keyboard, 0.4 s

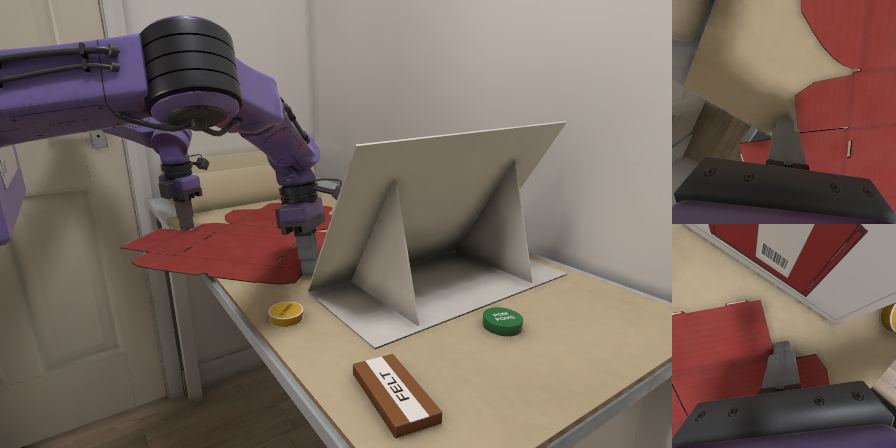R -55 328 744, 11 99 -13, -30 -9 -95, 0. L -371 330 1019, 2 100 4, 82 1 -58, 0. Base. Camera 1112, -1 31 95, 100 2 0

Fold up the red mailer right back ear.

R> d25 r1 w22 k1 q16 l5 L> a30 f11 s75 e1
